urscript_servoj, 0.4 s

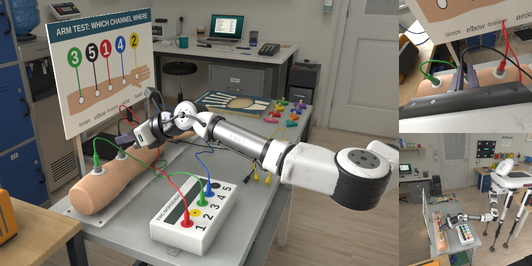R joints -72 85 83 81 121 35 -28, 943 340 148, 90 11 -43, 13 -99 1, 11. Torso joints 555. Base. Camera 349 920 540, 48 -77 -42, -85 -53 0
servoj([-1.2571, 1.4860, 1.4458, 1.4106, 2.1045, 0.6122, -0.4833])
rq_move(230)
set_torso([0.555])
set_base([0.000, 0.000, 0.0000])

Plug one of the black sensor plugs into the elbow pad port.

servoj([-1.2648, 1.4600, 1.4423, 1.4217, 2.1508, 0.5848, -0.5050])
rq_move(255)
